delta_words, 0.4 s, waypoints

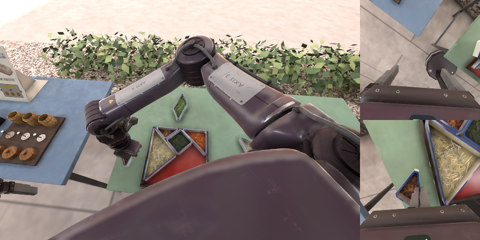R -206 593 199, 0 100 0, 95 0 -30, 3. L -471 443 15, 0 100 0, 91 0 42, 110. Base. Head -25 58. Camera 676, 0 85 53, 100 0 0

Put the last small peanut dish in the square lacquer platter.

R right 78 up 22 away 1 ccw 4 close 3 L right 0 tipaway 0 E501500
